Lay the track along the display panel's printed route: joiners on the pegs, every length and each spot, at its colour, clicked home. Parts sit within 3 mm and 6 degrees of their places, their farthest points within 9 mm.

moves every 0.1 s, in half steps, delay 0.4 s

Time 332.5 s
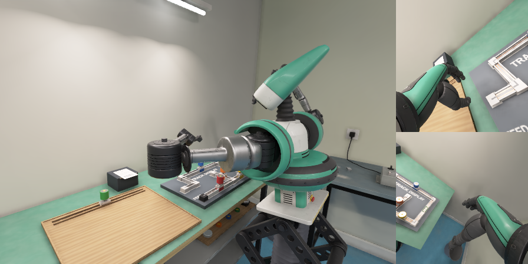C512 R599520573500600500425500567096t515488623i521606624m504606625r487607622l472604602e666540550 L470600492500600502572501431048t515485624i524422625m506421625r490459566l479461559e478548388

L395500454e505492487
L394498457
L394500457
L394498457
L398502457501502502500
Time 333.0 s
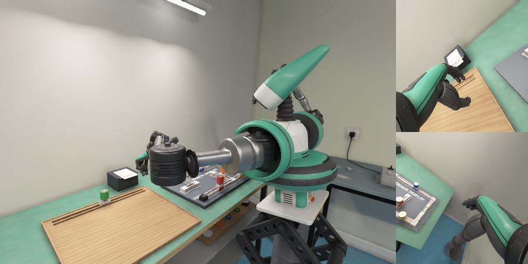C512 R599520573500600500425500567096t515488623i521606624m504606625r487607622l472604602e666540550 L444600481500600501572501430048t515485624i524422625m506421625r490459566l479461559e481548380

L409508461
L422512466
L439518474498500501500
L455520482
L476518489
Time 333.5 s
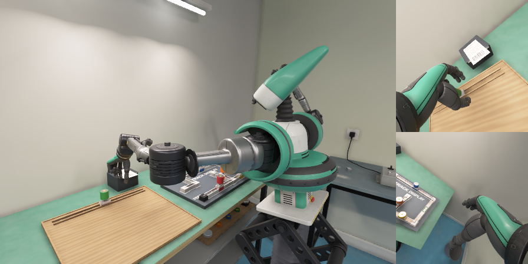C512 R599520573500600500425500567096t515488623i521606624m504606625r487607622l472604602e666540551 L417600470500600502571501430048t515485624i524422625m506421625r490459566l479461559e481548381

L489510494
hold
hold
hold
hold
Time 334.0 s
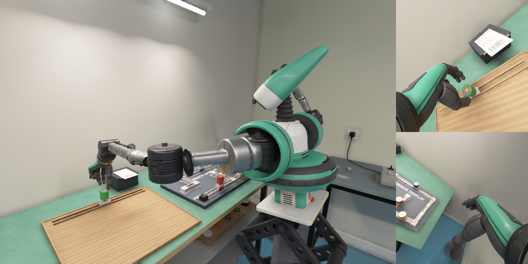C512 R599520573500600500425500567096t515488623i521606624m504606625r487607622l472604602e666540551 L402605464500600501571501429048t515485624i524422625m506421625r490459566l479461559e478550386

L500506500
L499512498
L499522498
L499528498
L500534500
L500534500e502502504
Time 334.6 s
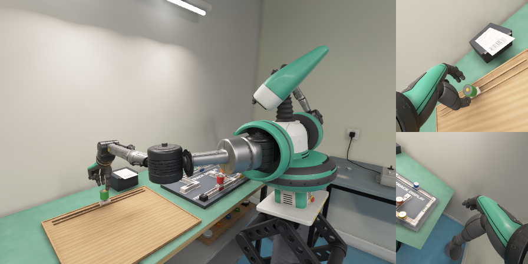C512 R599520573500600500425500567096t515488623i521606624m504606625r487607622l472604602e666540551 L402605464500600501571501429048t515485624i524422625m506421625r490459566l479461559e478551386

L500528500
L500516500501500502500
L502510499
hold
hold
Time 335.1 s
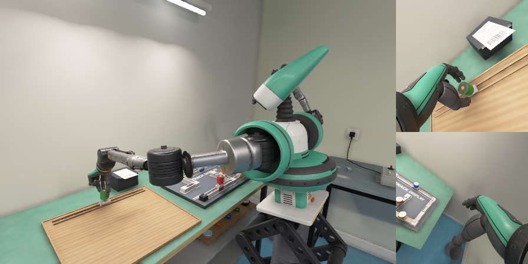C512 R599520573500600500425500567096t515488623i521606624m504606625r487607622l472604602e666540551 L402613463500600501571501429048t515485624i524422625m506421625r490459566l479461559e478553387

Lt500496500i500503500m500503500
Lt500490500i500508500m500508500
Lt500488500i500512500m500512500
Lt501496500i500502500m500501500
Lt501486497i499506499m500506498r500500498l500500499
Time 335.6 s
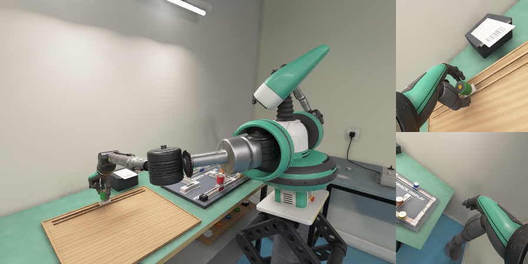C512 R599520573500600500425500567096t515488623i521606624m504606625r487607622l472604602e666540550 L402615464499600501571502429048t515485624i524422625m506421625r490459566l479461559e478553387

Lt503474491i498511496m499511495r500500497l501500497
Lt503467487i498517495m499516494
Lt503470488i498517495r500500497l501499497
Lt503470488i498518495m500517494r500500497
Ll500500498
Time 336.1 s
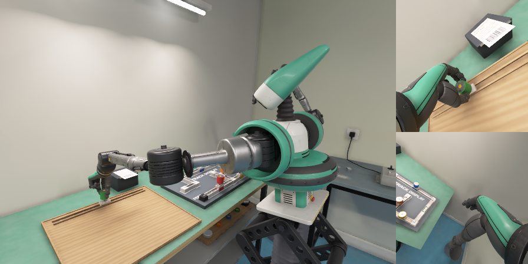C512 R599520573500600500425500567096t515488623i521606624m504606625r487607622l472604602e666540550 L402615463499600501571502429029t515474624i524430625m506429625r490459565l478461559e478553387

Lr500500497l500500498
Lt503471489i498517495m500515495l500500498
L500496500t503474491i498515496m500514496r500499497l500499498
L500492500t503475491i498514496m500513495l500499498
L500486500t502477492i498513497m499512496
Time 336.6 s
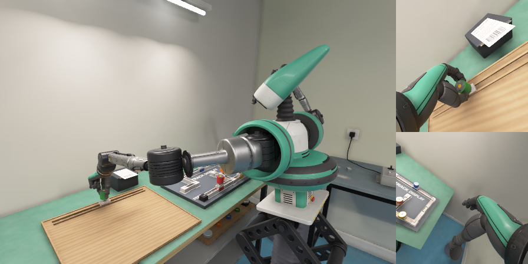C512 R599520573500600500425500567096t515488623i521606624m504606625r487607622l472604602e666540550 L402615463499600501571501429027t515472624i524431625m506430625r490460560l479460555e478553387

L503476501500502500500t502478493r500499499l500499499
L509466507500504500500t502479493i499512497m500511496l500499499
L522458515498506501500t502480494r499499499
L540458526499510503500m500510497r499499499
L555466537497516503500
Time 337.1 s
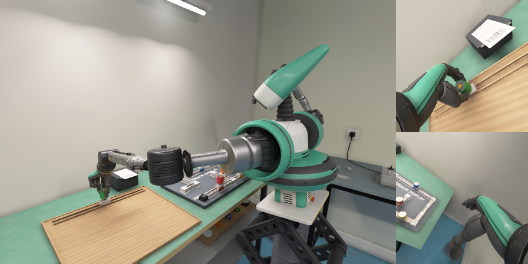C512 R599520573500600500425500567096t515488623i521606624m504606625r487607622l472604602e666540550 L402614463499600501571501429027t515473624i523430625m506430625r490459557l478459552e478552387

L571476548497520503500
L584484557497522503500t502478493m500511496
L594492562497526503500t502477493i498513497e501492497
L598498564497528503500t502476492m500512496
L598498564498528505500
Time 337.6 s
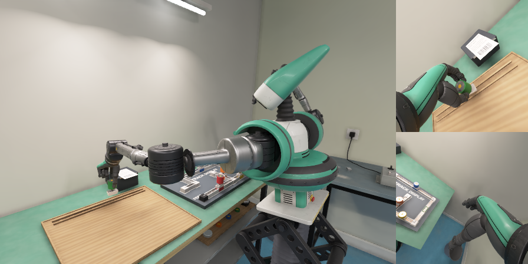C512 R599520573500600500425500567096t515488623i521606624m504606625r487607622l472604602e666540550 L411605469497600500564502423028t515473624i524431625m506430625r490457556l478458551e479550385

L598500564498526505500i498513496
L595498563498526505500t502477492
L597500563498526505500i498512496m500511496e490496528
L598500564498528505500e489494535
L598498564498528505500
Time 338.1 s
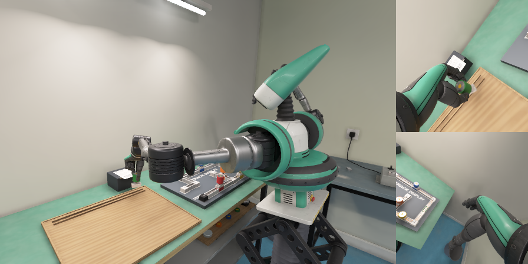C512 R599520573500600500425500567096t515488623i521606624m504606625r487607622l472604602e666540550 L434603485492600499545502411027t515473624i524431625m506430625r490457556l478458551e479549385

L597498563498526505500t503475491i498513496m500512495
L597498563500526504500t503473491i498514496m500513495
L597500563500526504500e491498559
L597500563500528504500t503472490e492496562
L597500563501528506500t503473490e495498568
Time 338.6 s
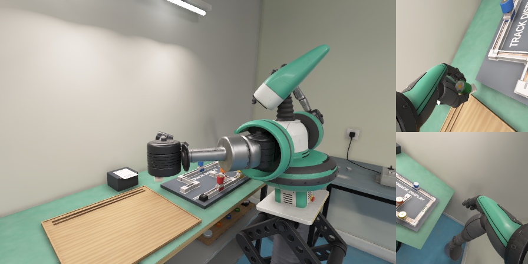C512 R599520573500600500425500567096t515488623i521606624m504606625r487607622l472604602e666540550 L459603501487599499523502403027t515473624i524431625m506430625r490457556l478458551e477549392

L597498563502526506500t503474491e498500571
L597498563502526506500
L597498563502526506500
L597500563501528506500t503475492i498513497m499512496
L597498563502528506500e516498582
